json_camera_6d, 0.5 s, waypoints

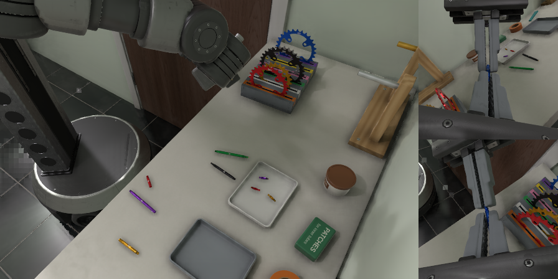R 26 -161 716, 3 -14 99, 81 -57 -11, 5. L 14 -183 740, 49 77 -42, -70 63 34, 3. Camera 594, -3 -63 -78
{"right": {"position": [0.026, -0.161, 0.716], "rotation": [-0.584, -0.807, -0.093, 0.811, -0.575, -0.105], "gripper": 0.005}, "left": {"position": [0.014, -0.183, 0.740], "rotation": [-0.519, -0.131, -0.845, -0.703, 0.627, 0.335], "gripper": 0.003}}

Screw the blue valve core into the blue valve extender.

{"right": {"position": [0.026, -0.161, 0.716], "rotation": [-0.584, -0.806, -0.095, 0.811, -0.575, -0.105], "gripper": 0.000}, "left": {"position": [0.014, -0.182, 0.740], "rotation": [-0.861, 0.350, -0.369, -0.134, 0.544, 0.828], "gripper": 0.000}}
